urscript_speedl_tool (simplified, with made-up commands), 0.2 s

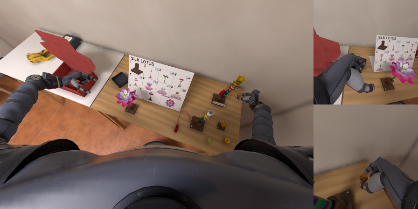R 592 730 390, -31 79 52, 86 0 52, 13, tips 15 26 124, 16 65 125, 6 43 73, -10 40 65, -21 39 58. L -381 571 377, 69 71 -15, -22 0 -98, 46, tips 15 -5 124, 15 -88 125, 6 -44 74, -10 -40 66, -21 -39 59. Base. Head 0 66. Camera 806, 0 91 41, 100 0 0

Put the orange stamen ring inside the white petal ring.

right: speedl(in_tool([0.077, -0.078, -0.141, 0.30, -0.16, -0.30]), a=5)
right: rq_move(223)
right: set_thumb([0.000, 0.000, 0.000])
right: set_index([-0.005, 0.004, 0.001])
right: set_middle([0.000, 0.000, 0.000])
right: set_ring([0.000, 0.000, 0.000])
right: set_little([0.000, 0.000, 0.000])
left: speedl(in_tool([0.000, 0.000, 0.000, 0.00, 0.00, 0.00]), a=5)
left: rq_move(133)
left: set_thumb([0.000, 0.000, 0.000])
left: set_index([0.000, 0.000, 0.000])
left: set_middle([0.000, 0.000, 0.000])
left: set_ring([0.000, 0.000, 0.000])
left: set_little([0.000, 0.000, 0.000])
set_base([0.000, 0.000, 0.00])
set_head([0.00, 0.00])
